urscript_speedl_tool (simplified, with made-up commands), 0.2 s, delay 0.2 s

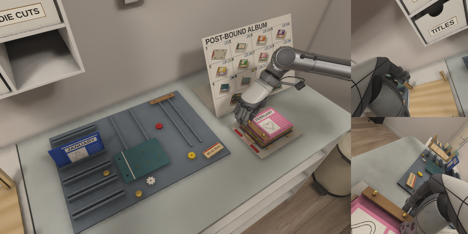R 256 636 567, -3 100 -1, -83 -3 -56, 17, tips 16 33 135, 25 66 136, 7 66 136, -11 59 132. L -395 307 127, 0 100 0, 81 0 -59, 104, tips 9 10 133, 25 -112 135, 7 -113 135, -11 -113 131. Base. Camera 1473, 0 74 67, 100 0 0

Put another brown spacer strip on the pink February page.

right: speedl(in_tool([0.000, 0.000, 0.000, 0.00, 0.00, 0.00]), a=5)
right: rq_move(204)
right: set_thumb([-0.001, -0.007, -0.001])
right: set_index([0.000, 0.005, 0.001])
right: set_middle([0.000, 0.005, 0.001])
right: set_ring([0.000, 0.008, 0.000])
left: speedl(in_tool([0.000, 0.000, 0.000, 0.00, 0.00, 0.00]), a=5)
left: rq_move(0)
left: set_thumb([0.000, 0.000, 0.000])
left: set_index([0.000, 0.000, 0.000])
left: set_middle([0.000, 0.000, 0.000])
left: set_ring([0.000, 0.000, 0.000])
set_base([0.000, 0.000, 0.00])
